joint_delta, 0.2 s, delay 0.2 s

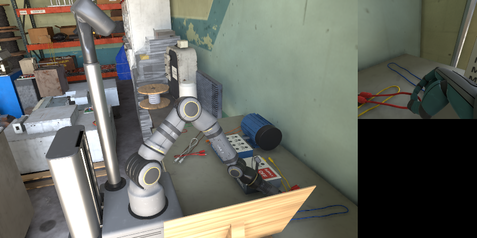R joints -26 42 -26 115 50 -24 49, 581 -50 50, 66 19 -72, 26 -96 -1, 0, tips 16 29 91, 16 40 91, 5 38 53. Torso joints 586. Base. Camera 42 -734 764, 19 89 -41, 97 -23 -6

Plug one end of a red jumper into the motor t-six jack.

R372496480608891402399500t500511494i502490493m500500500 B500500500
